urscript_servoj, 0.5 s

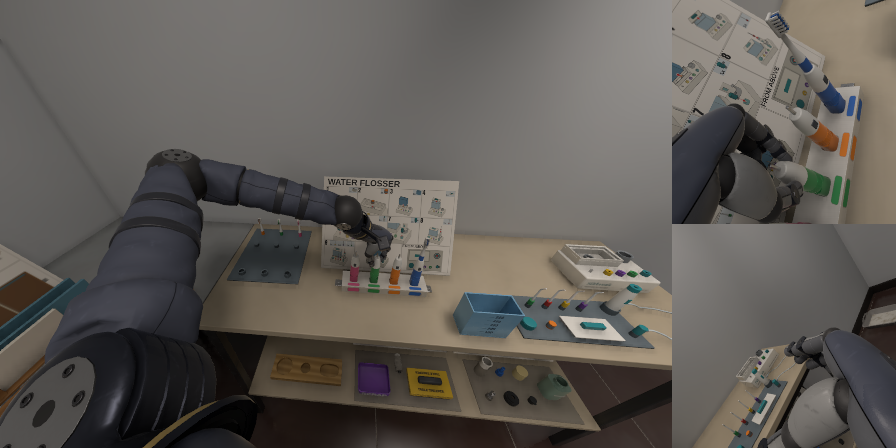R joints -36 32 77 129 99 -57 54, 338 -470 290, 71 67 -21, 69 -72 3, 96, tips 15 -12 123, 21 106 124, 4 106 125, -13 107 122, -28 104 102. L joints 111 56 -123 111 66 -42 49, 557 222 110, 1 0 -100, -95 33 -1, 8, tips 15 -30 124, 16 -62 125, 6 -44 63, -10 -42 56, -22 -42 51. Torso joints 639. Base. Head 36 36. Camera 121 51 566, 66 47 -59, 58 -81 0
servoj([-0.6354, 0.5538, 1.3488, 2.2586, 1.7251, -0.9878, 0.9439]) # right
rq_move(0) # right
set_thumb([0.015, -0.012, 0.123]) # right
set_index([0.021, 0.106, 0.124]) # right
set_middle([0.004, 0.106, 0.125]) # right
set_ring([-0.013, 0.107, 0.122]) # right
set_little([-0.028, 0.104, 0.102]) # right
servoj([1.9347, 0.9698, -2.1451, 1.9413, 1.1546, -0.7389, 0.8580]) # left
rq_move(233) # left
set_thumb([0.015, -0.030, 0.124]) # left
set_index([0.016, -0.062, 0.125]) # left
set_middle([0.006, -0.044, 0.063]) # left
set_ring([-0.010, -0.042, 0.056]) # left
set_little([-0.022, -0.042, 0.051]) # left
set_torso([0.639])
set_base([0.000, 0.000, 0.0000])
set_head([0.6210, 0.6272])

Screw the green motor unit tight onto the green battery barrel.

servoj([-0.6360, 0.5559, 1.3501, 2.2584, 1.7247, -0.9879, 0.9461]) # right
servoj([1.7358, 1.0086, -1.8972, 1.7155, 1.8717, -0.7460, -0.3839]) # left
rq_move(255) # left
set_thumb([0.017, -0.045, 0.119]) # left
set_index([0.018, -0.046, 0.120]) # left
set_middle([0.006, -0.045, 0.062]) # left
set_little([-0.022, -0.042, 0.052]) # left
set_torso([0.637])
set_base([0.000, 0.000, 0.0005])
set_head([0.6198, 0.6272])
